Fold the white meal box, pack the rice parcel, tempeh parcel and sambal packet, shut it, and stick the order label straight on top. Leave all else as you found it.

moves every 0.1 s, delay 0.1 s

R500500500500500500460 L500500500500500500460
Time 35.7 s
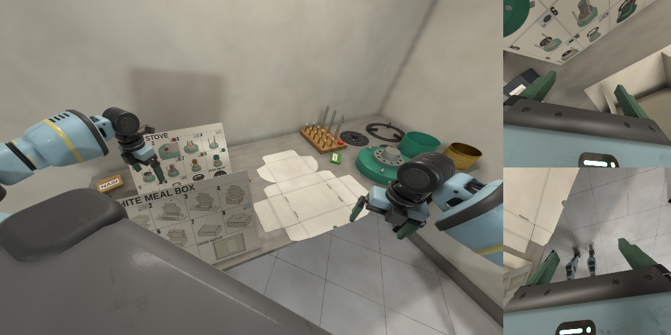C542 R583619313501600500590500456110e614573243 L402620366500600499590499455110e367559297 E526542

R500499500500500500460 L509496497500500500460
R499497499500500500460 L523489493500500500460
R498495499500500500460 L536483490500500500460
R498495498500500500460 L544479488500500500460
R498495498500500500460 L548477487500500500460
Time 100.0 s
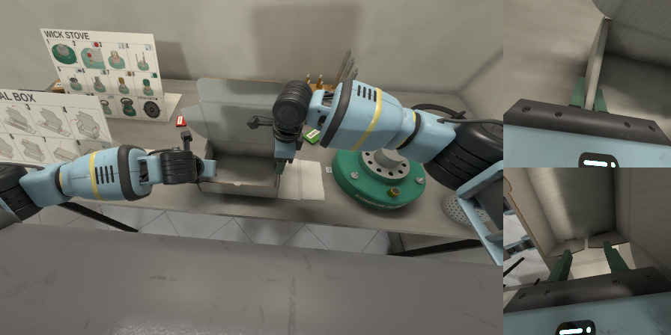C558 R516616324500600500509500600058e585560290 L458632330505584554600499491010e380577281 E505558

hold
hold
hold
R500501502
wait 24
R504489501499503500460 L498520502e502507496
R509479500500506500460 L499518502
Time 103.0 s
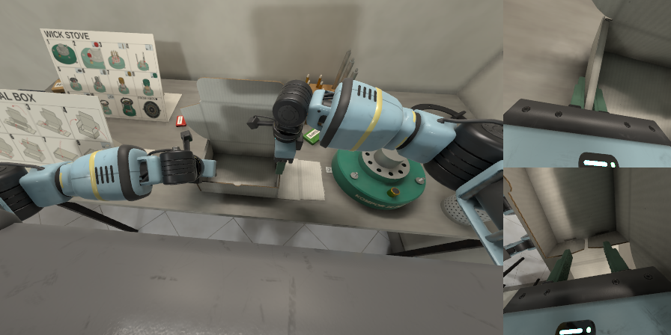C558 R516615324500600500509500600058e585560290 L458632330505584554600499491010e380577281 E505558

R515483501501511499460 L499515502
R519497499501516498460 L499512502
R521502499501519498473
R521503498501520498500
R521503498501520498500 L499513501
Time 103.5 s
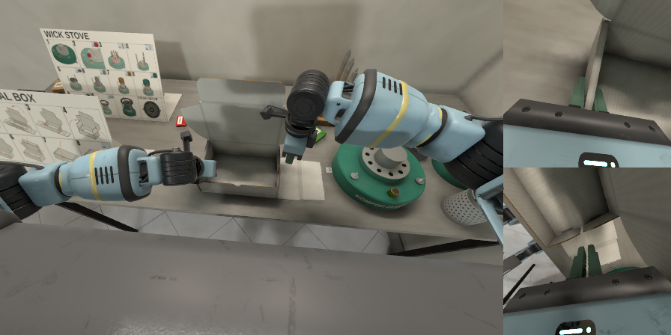C558 R524610323502600502531497595000e592558287 L458631330505584555600499491010e380576281 E505558

R521504498501519498500
R521503498501519498500
R521503499501519498500
R520505499501519498500e512499493
R519509499501519498500
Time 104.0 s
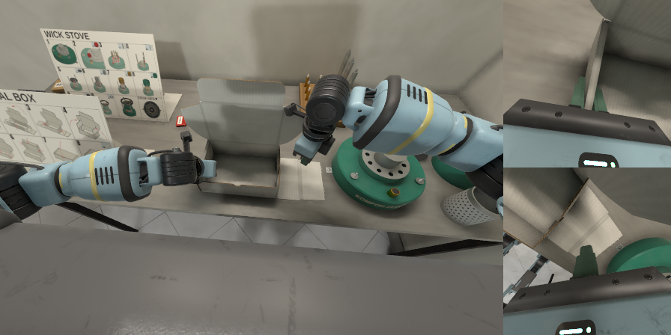C558 R536611321507600503566493575000e601558282 L458631330505583555600500491010e380576281 E505558

R517512499501519498500
R516514499501519498500
R515515499501519498500
R515516500501519498500
R515516500501519498500
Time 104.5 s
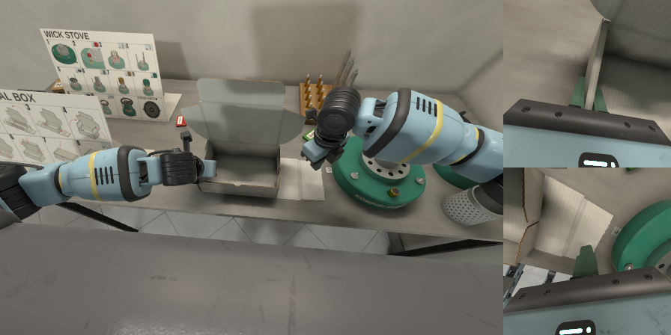C558 R545617320511599503588489547000e605562278 L458631330505583555600500491010e380576281 E505558

R515516500501519498500
R515515499501519498500
R515516499502519498500
R515515500502519498500
R515515500501518498500e504504495
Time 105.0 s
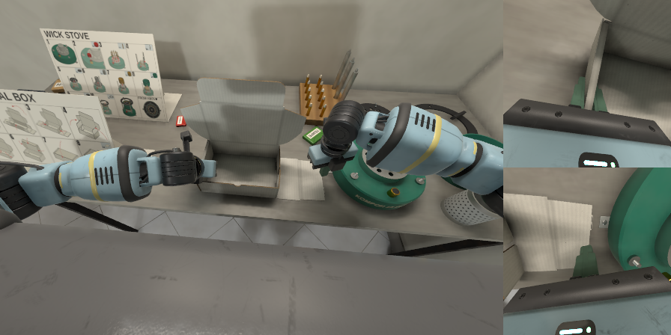C558 R553624319514599501598486516000e608565275 L458631330505583555600500491010e380576281 E505558

R512513500501515498500e504502496
R509510500501511499500
R505506500500506499500
hold
hold
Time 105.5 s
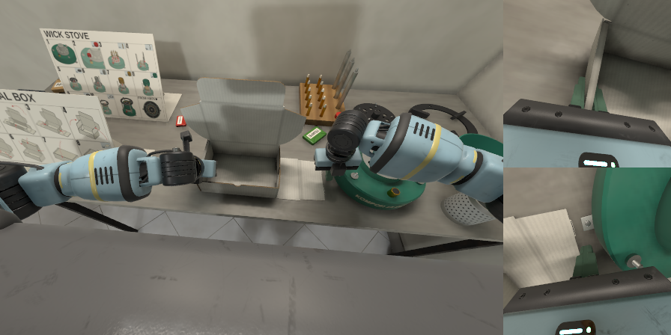C558 R559630319517599499598483491000e609567273 L458631330505583555600499491010e380576281 E505558

R500501501500500500500
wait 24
L499513501504500501490
R500507501
R500512500499501500500
R499513500
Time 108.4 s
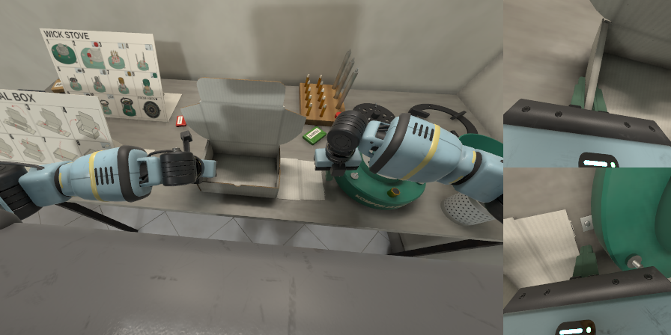C558 R559632319517598499598483491000e609568272 L458631330505583555600500491010e381576281 E505558

R496511501
R494507501
R491505502
R491504502
R491502501
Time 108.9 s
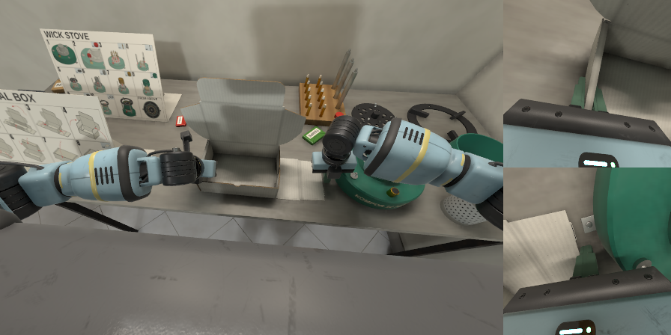C558 R557634319518598498598482490000e607569274 L458631330505583555600500491009e380576281 E505558

R494499501
R495495501
R495490501
R494488501
R492486501500499503500
